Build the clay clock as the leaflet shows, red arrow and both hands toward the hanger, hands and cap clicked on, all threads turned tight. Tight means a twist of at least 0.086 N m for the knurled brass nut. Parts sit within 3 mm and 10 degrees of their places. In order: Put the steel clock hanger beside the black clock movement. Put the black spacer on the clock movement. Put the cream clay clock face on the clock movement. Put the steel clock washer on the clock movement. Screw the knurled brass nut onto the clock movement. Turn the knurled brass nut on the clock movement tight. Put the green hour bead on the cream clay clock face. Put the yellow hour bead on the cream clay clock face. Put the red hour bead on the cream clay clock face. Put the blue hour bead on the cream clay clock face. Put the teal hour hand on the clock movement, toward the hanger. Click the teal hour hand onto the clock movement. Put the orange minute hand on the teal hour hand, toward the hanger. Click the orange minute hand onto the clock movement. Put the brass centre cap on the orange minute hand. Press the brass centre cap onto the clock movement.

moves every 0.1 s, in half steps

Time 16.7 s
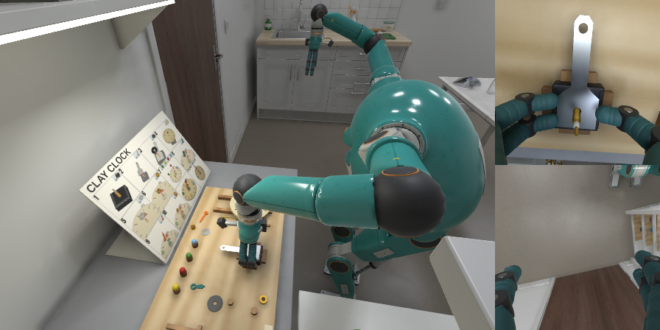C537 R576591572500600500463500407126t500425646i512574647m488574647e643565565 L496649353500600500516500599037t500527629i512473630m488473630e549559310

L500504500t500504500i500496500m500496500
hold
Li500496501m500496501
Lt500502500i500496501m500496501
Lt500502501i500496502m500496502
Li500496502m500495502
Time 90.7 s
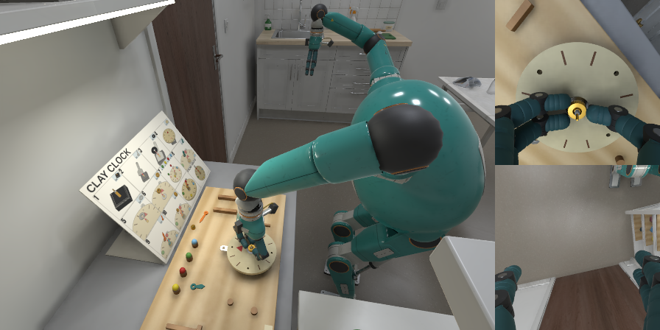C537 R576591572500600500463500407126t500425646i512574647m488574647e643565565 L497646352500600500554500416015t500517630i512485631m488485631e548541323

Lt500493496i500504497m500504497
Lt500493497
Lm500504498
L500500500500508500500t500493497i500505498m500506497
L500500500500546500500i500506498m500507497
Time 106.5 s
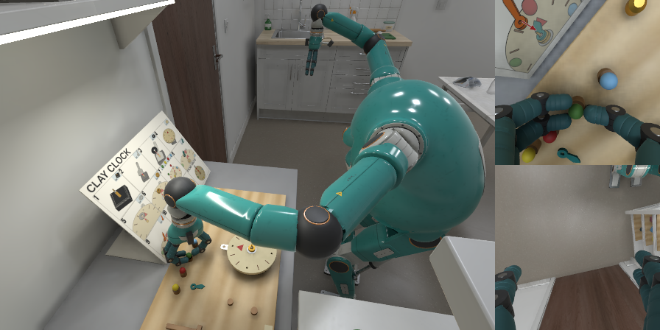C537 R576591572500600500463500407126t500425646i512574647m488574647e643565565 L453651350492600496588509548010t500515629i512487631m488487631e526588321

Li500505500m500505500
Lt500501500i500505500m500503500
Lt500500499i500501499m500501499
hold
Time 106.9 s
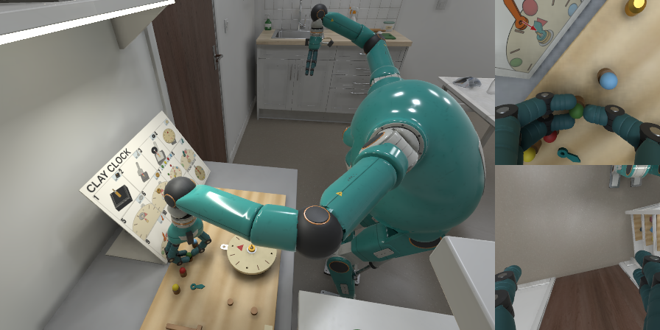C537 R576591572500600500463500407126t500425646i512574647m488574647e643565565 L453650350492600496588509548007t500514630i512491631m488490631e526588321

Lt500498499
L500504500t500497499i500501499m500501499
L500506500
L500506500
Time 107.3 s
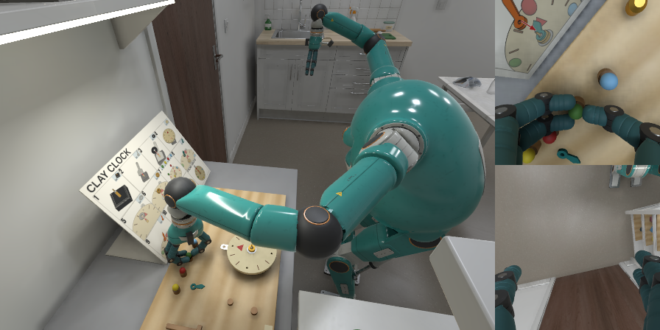C537 R576591572500600500463500407126t500425646i512574647m488574647e643565565 L453651350492600496588509548006t500513629i512490630m488490630e526588321

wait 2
L500498500t500498499i500502499m500502499
L500490500t500497499i500503499
L500482500
L502476499
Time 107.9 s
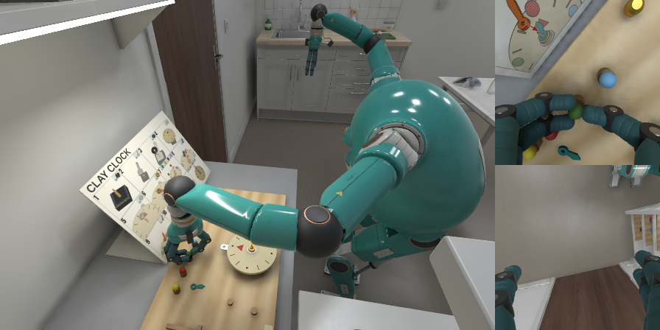C537 R576591572500600500463500407126t500425646i512574647m488574647e643565565 L453649350492600496588509548005t500513629i512490630m488490630e526587321

L512468497
L528460492
L559466481
L588478472
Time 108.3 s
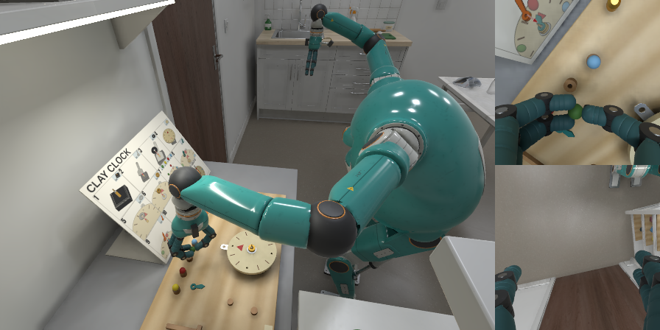C537 R576591572500600500463500407126t500425646i512574647m488574647e643565565 L460642348492600496587509548005t500513629i512490630m488490630e531579316

L606490470
L609496471e586366492
L603500473e578380509
L594498473
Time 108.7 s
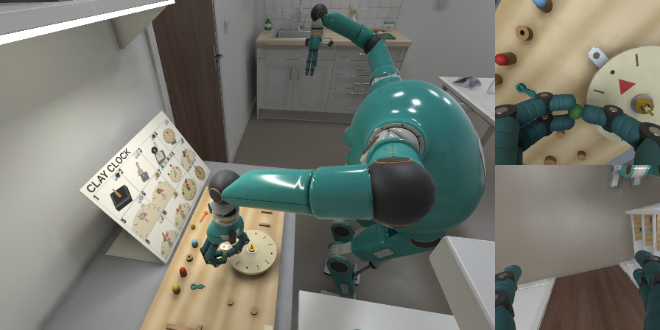C537 R576591572500600500463500407126t500425646i512574647m488574647e643565565 L482641342491600495588510547005t500513629i512490630m488490630e549553314

L573500477
L547500485
L522500494
L508500498
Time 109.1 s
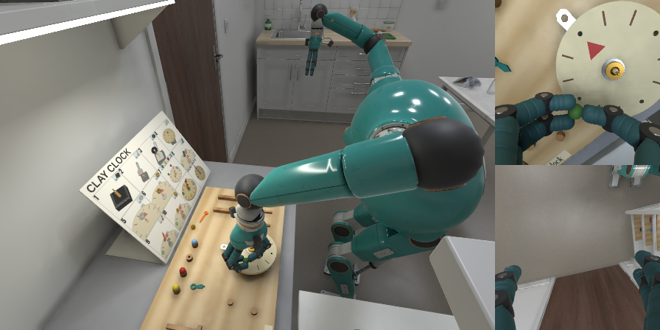C537 R576591572500600500463500407126t500425646i512574647m488574647e643565565 L493640339492600496588509547005t500513629i512490630m488490630e557543316

hold
hold
L500512500
L498522501
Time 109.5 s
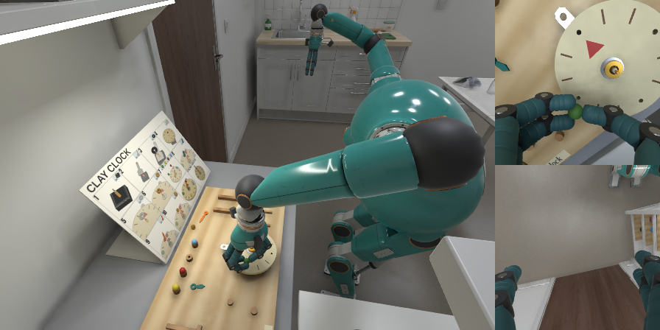C537 R576591572500600500463500407126t500425646i512574647m488574647e643565565 L494641339492600496588509547005t500513629i512490630m488490630e557543316

L500522500
L500514500
L500510500
L500508500
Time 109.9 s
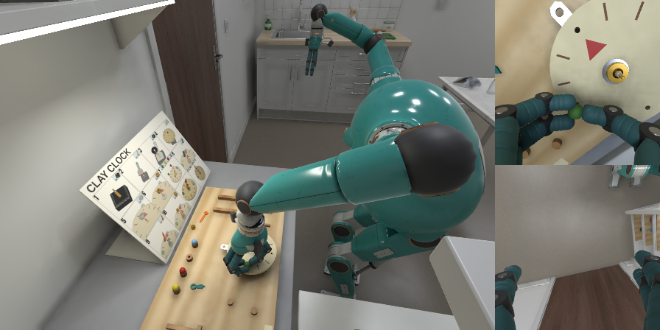C537 R576591572500600500463500407126t500425646i512574647m488574647e643565565 L494645339492600496588509547005t500513629i512490630m488490630e555545316

hold
L500502500
hold
hold
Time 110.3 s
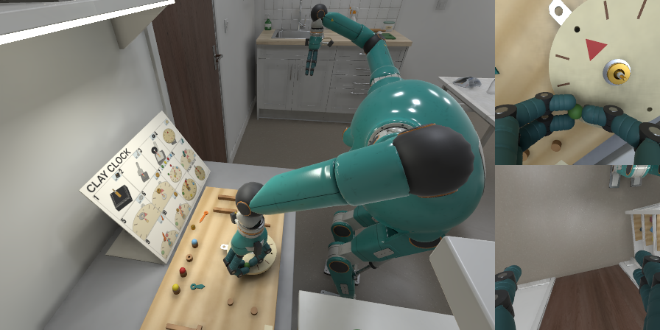C537 R576591572500600500463500407126t500425646i512574647m488574647e643565565 L494646339492600496588509547005t500513629i512490630m488490630e555545316

L500502500
L500504500t500498499i500502499m500502500
L500504500t500499500i500501500m500501500
Lt500501500i500499500m500499500
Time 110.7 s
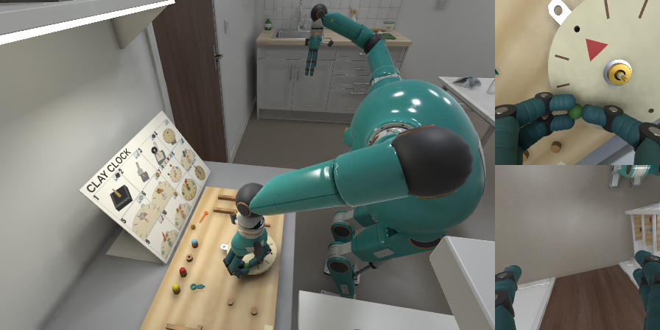C537 R576591572500600500463500407126t500425646i512574647m488574647e643565565 L494646339492600496588509547006t500513629i512490631m488490631e555545315

Lt500502500i500498500m500498500
Lt500504500i500496500m500496500
Lt500505500i500495500m500495500
Lt500503500i500495500m500495500
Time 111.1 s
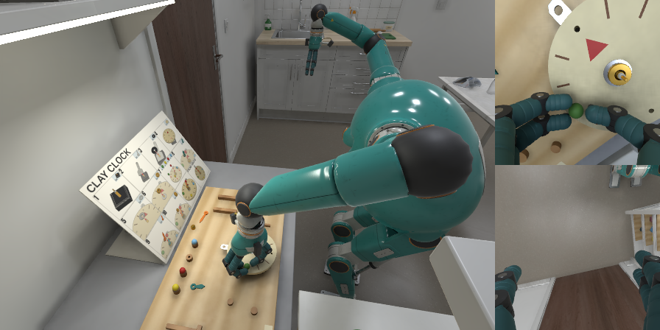C537 R576591572500600500463500407126t500425646i512574647m488574647e643565565 L494646339492600496588509547014t500517629i512486631m488486631e555546315

hold
hold
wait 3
L500478500
L492458498
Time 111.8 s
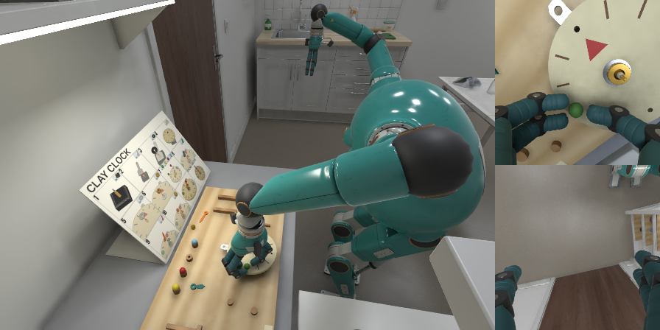C537 R576591572500600500463500407126t500425646i512574647m488574647e643565565 L494645339492600496588509547017t500518629i512483631m488483631e555545316

L464454491
L432464485
L410480480
L399492477
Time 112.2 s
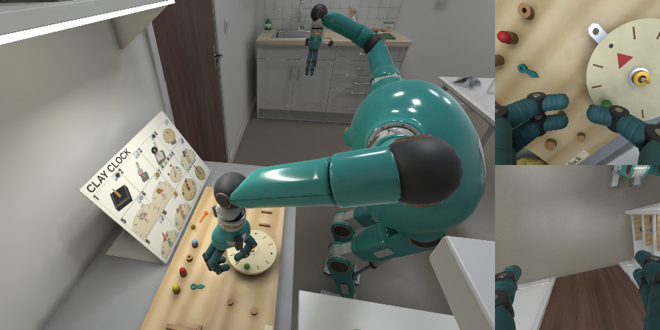C537 R576591572500600500463500407126t500425646i512574647m488574647e643565565 L481637336492600496588509547018t500518629i512483631m488483631e551550314

L398498475
L401500476
L405500478
L413502480
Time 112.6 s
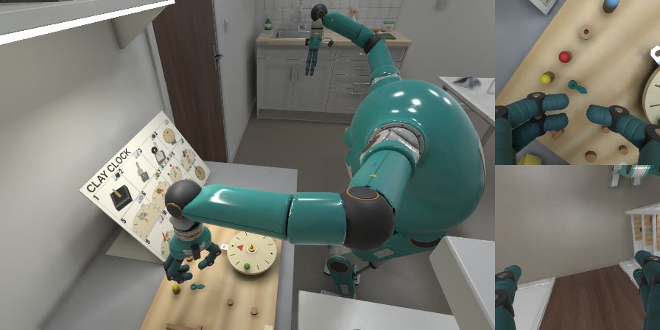C537 R576591572500600500463500407126t500425646i512574647m488574647e643565565 L460636331493600497588508548018t500518629i512483631m488483631e536573314

L432502485
L453500489
L475498494
hold
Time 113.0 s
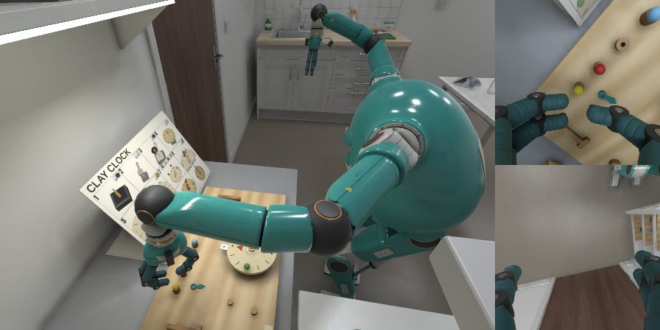C537 R576591572500600500463500407126t500425646i512574647m488574647e643565565 L449637328493600496588508548018t500518629i512483631m488483631e528583319

hold
hold
L500520500
L500542500
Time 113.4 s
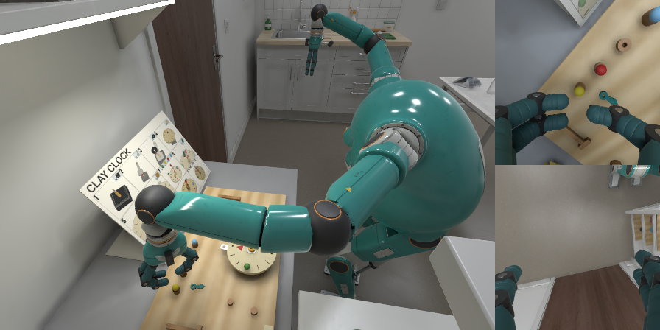C537 R576591572500600500463500407126t500425646i512574647m488574647e643565565 L449637328492600496588509548018t500518629i512483631m488483631e528583319

L500556500e503510498
L500558500
L500544500
L500528500
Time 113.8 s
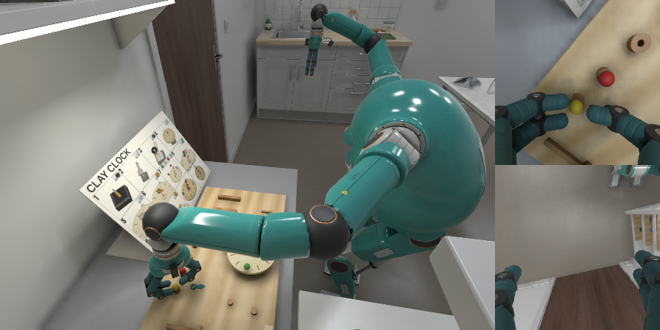C537 R576591572500600500463500407126t500425646i512574647m488574647e643564565 L449649328492600496588509548018t500518629i512483631m488483631e528586319

hold
L500502500
L500500500t500495500i500504500m500504500
Lt500494500i500505500m500505500
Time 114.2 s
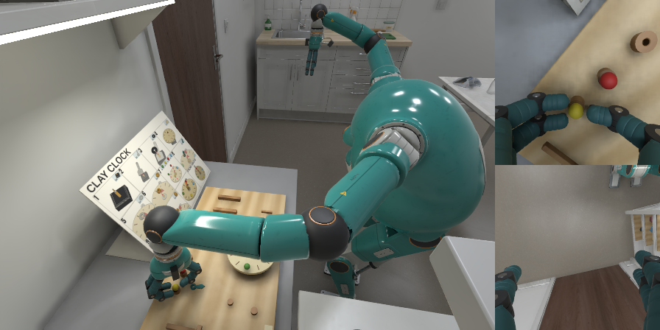C537 R576591572500600500463500407126t500425646i512574647m488574647e643564565 L449651328492600496588509548016t500517629i512484631m488484631e528586319

Li500505500m500505500
Lt500496500i500505500m500505500
Lt500502500i500505500m500505500
Lt500501499i500501499m500501499
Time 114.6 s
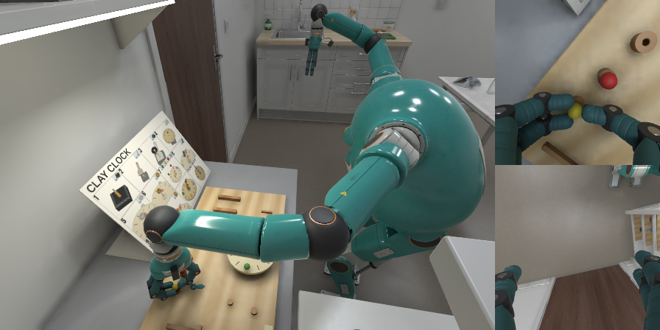C537 R576591572500600500463500407126t500425646i512574647m488574647e643564565 L449651328492600496588509548007t500513630i512489631m488489631e528586319

Lt500499499
L500504500t500498499
L500506500t500497499i500501500m500501500
L500506500
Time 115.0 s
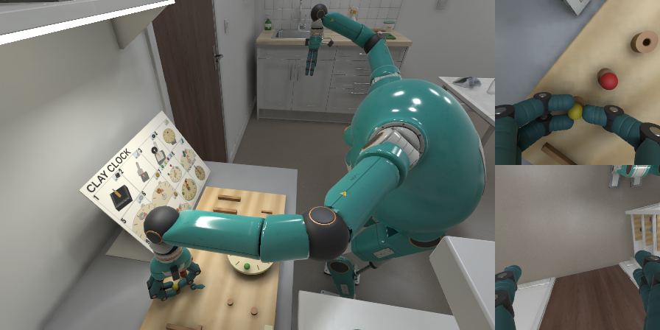C537 R576591572500600500463500407126t500425646i512574647m488574647e643564565 L449651328492600496588509548007t500513629i512489630m488489630e528587319

hold
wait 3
L500496500t500498499i500502499m500502499
L500490500
L500482500t500497499
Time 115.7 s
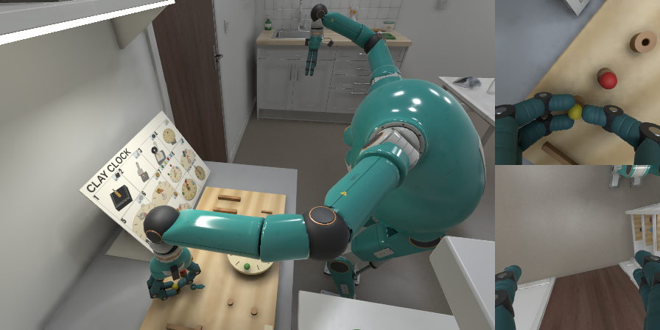C537 R576591572500600500463500407126t500425646i512574647m488574647e643564565 L449651328492600496588509548006t500513629i512489630m488489631e528586319

L501476502
L512466504
L527462509i500503499m500503499
L555466518
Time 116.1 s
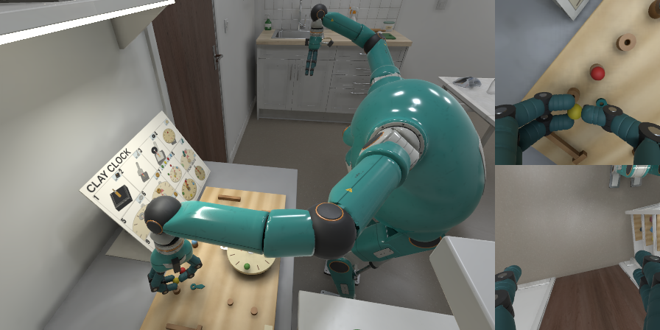C537 R576591572500600500463500407126t500425646i512574647m488574647e643564565 L452644329492600495587509548006t500512629i512489630m488489631e530582317

L582476527500498500500
L600488533500496500500
L605496537502494499500
L607500538
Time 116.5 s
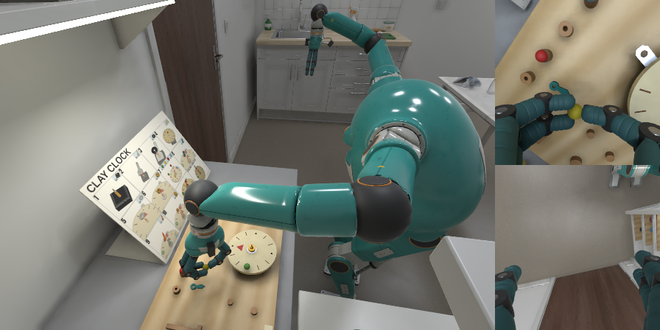C537 R576591572500600500463500407126t500425646i512574647m488574647e643564565 L471640336491599495586510550005t500512629i512490631m488490631e543561313

L608502535502496499500e558404518
L608502535502494499500
L605500534502494499500
L600500533502494499500
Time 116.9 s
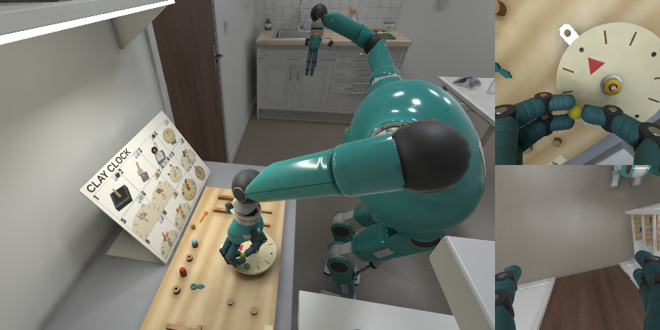C537 R576591572500600500463500407126t500425646i512574647m488574647e643565565 L494640344491599495585510552005t500512629i512490631m488490631e556542317

L589500530
L568500524502498499500
L547500516501498497500
L521500508
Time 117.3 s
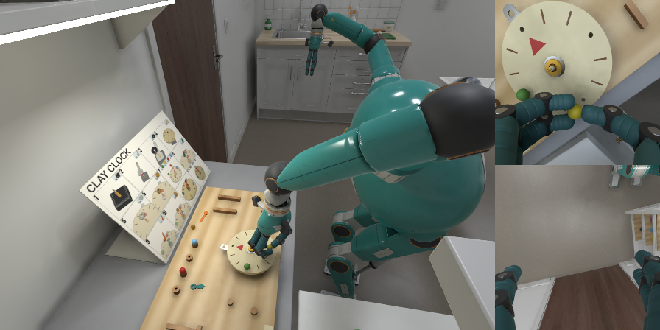C537 R576591572500600500463500407126t500425646i512574647m488574647e643565565 L510640349492600495583509554005t500512629i512490631m488490631e563534321

hold
L500500500
hold
L500502500
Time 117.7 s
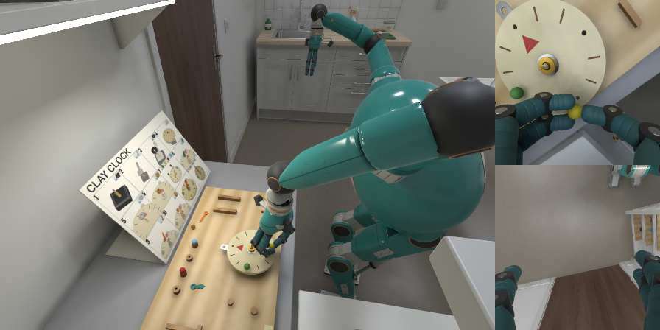C537 R576591572500600500463500407126t500425646i512574647m488574647e643565565 L510640349493600495583509554005t500512629i512490631m488490631e563534321

L500512500
L500520500
L500520500
L500514500
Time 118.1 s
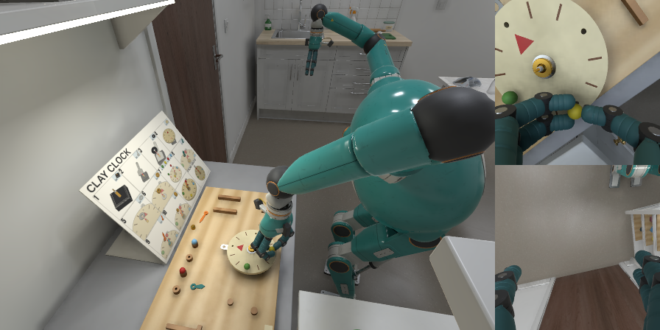C537 R576591572500600500463500407126t500425646i512574647m488574647e643565565 L510644349493600495583509554005t500512629i512490631m488490631e561535321

L500510500
L500508500
hold
hold
hold
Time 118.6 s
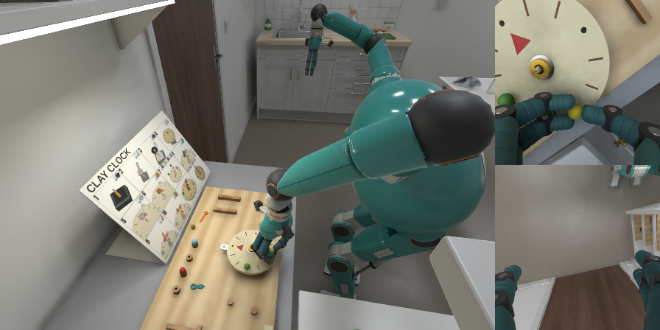C537 R576591572500600500463500407126t500425646i512574647m488574647e643565565 L510645349493600495583509554005t500512629i512490631m488490631e560536321

L500504500
L500506500t500499500i500502499m500502499
Li500501500m500501500
Lt500501500i500499500m500499500
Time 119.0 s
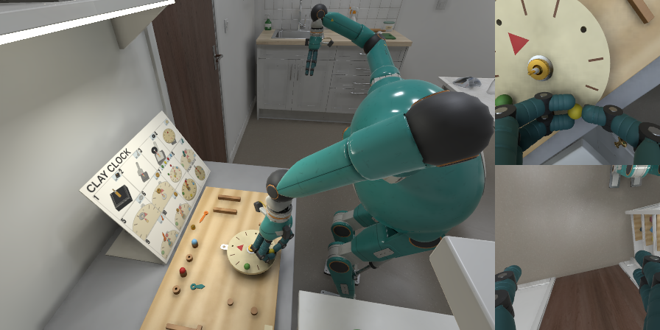C537 R576591572500600500463500407126t500425646i512574647m488574647e643565565 L510646349493600495583509555006t500513629i512489631m488490631e559536320

Lt500502500i500498500m500498500
Lt500503500i500496500m500496500
Lt500505500i500495500m500495500
Li500495500m500495500
